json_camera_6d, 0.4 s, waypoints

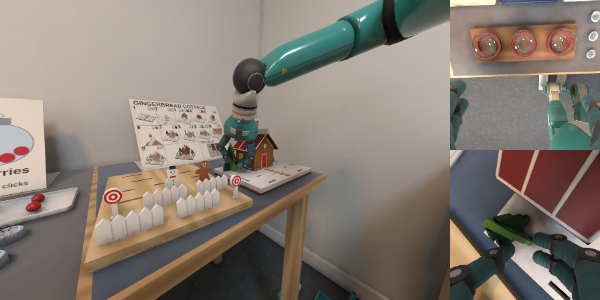R 31 33 459, -9 79 61, 97 21 -13, 20, tips 0 -20 146, 12 17 147, -12 16 146. L -416 -113 -78, 0 98 18, 83 -10 55, 126, tips 0 75 145, 12 -74 147, -12 -74 147. Base. Head -34 10. Camera 171, 0 -98 -18
{"right": {"position": [0.031, 0.033, 0.459], "rotation": [0.234, -0.574, 0.785, 0.968, 0.214, -0.132], "gripper": 0.020, "thumb": [0.000, -0.020, 0.146], "index": [0.012, 0.017, 0.147], "middle": [-0.012, 0.016, 0.146]}, "left": {"position": [-0.416, -0.113, -0.078], "rotation": [-0.564, -0.145, 0.813, 0.826, -0.099, 0.555], "gripper": 0.126, "thumb": [0.000, 0.075, 0.145], "index": [0.012, -0.074, 0.147], "middle": [-0.012, -0.074, 0.147]}, "base": [0.000, 0.000, 0.000], "head": [-0.598, 0.177]}

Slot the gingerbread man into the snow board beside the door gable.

{"right": {"position": [0.035, -0.021, 0.443], "rotation": [0.234, -0.573, 0.785, 0.968, 0.214, -0.132], "gripper": 0.018, "thumb": [0.000, -0.018, 0.146], "index": [0.012, 0.017, 0.146], "middle": [-0.012, 0.016, 0.146]}, "left": {"position": [-0.415, -0.113, -0.078], "rotation": [-0.564, -0.145, 0.813, 0.826, -0.099, 0.555], "gripper": 0.126, "thumb": [0.000, 0.075, 0.145], "index": [0.012, -0.074, 0.147], "middle": [-0.012, -0.074, 0.147]}, "base": [0.000, 0.000, 0.000], "head": [-0.600, 0.179]}
